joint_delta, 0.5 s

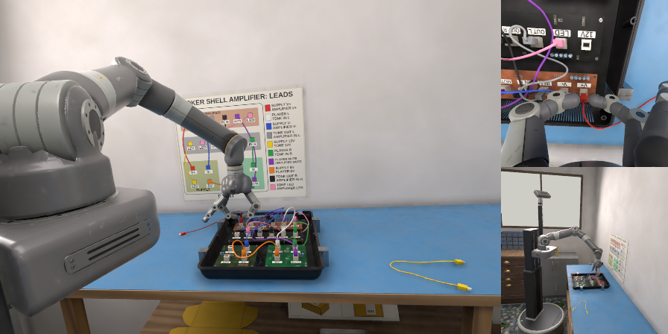R joints -40 71 -47 81 -105 -64 63, 685 118 54, 0 -1 -100, -37 93 -1, 14, tips 0 -20 157, 30 125 157, 0 17 160, -30 124 157. Torso joints 892. Base. Camera -128 -424 437, 85 50 -19, 49 -87 -8

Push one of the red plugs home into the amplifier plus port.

R519496509483504477506500t500500501i500500500m500500500r500500500 B500500500
